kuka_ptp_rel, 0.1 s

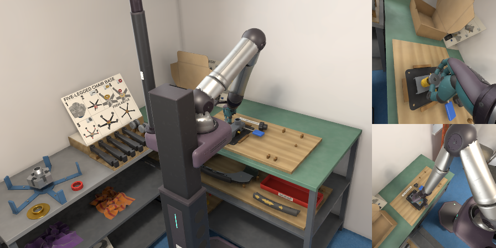R joints 14 59 28 113 -25 -13 -27, 480 165 905, -2 1 -100, 65 76 0, 18, tips 17 24 106, 17 69 108, 6 45 62, -10 43 56, -22 42 51. Torso joints 827. Base. Camera -884 -801 1853, 63 60 -49, 64 -76 -9

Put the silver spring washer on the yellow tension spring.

PTP_REL {A1 -0.23, A2 0.45, A3 -0.26, A4 -0.18, A5 0.00, A6 -0.33, A7 -0.10}
GRIP(2.3)
